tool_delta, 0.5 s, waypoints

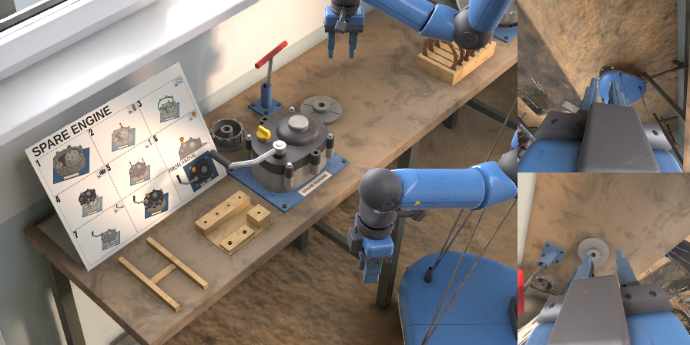R 207 1246 1731, 0 100 0, 100 0 0, 42. L 210 1254 1021, 0 100 0, -16 0 99, 24. Base. Camera 1402, 0 70 72, 100 0 0

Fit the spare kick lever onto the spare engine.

done
